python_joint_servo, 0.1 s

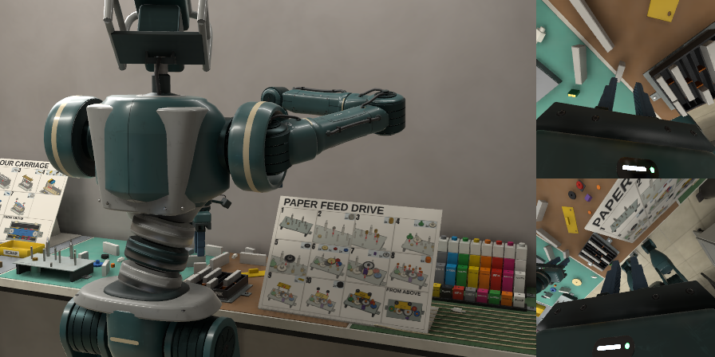R joints 104 41 -91 117 104 -93 -69, 377 -129 1116, -2 0 -100, -56 -83 1, 19. L joints 81 28 -106 79 86 -69 0, 509 144 875, -1 0 -100, -81 -59 1, 30. Torso joints 470. Base. Camera -1216 -680 1408, 93 33 -17, 34 -94 1
right.servo_j([1.815, 0.709, -1.583, 2.040, 1.817, -1.622, -1.207])
right.gripper.move(0.019)
left.servo_j([1.414, 0.483, -1.858, 1.383, 1.504, -1.196, -0.006])
left.gripper.move(0.030)
torso.move(0.470)
base.move(0.000, 0.000, 0.000)

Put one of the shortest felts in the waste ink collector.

right.servo_j([1.816, 0.709, -1.581, 2.040, 1.820, -1.623, -1.207])
left.servo_j([1.395, 0.456, -1.869, 1.307, 1.511, -1.172, -0.152])
torso.move(0.469)
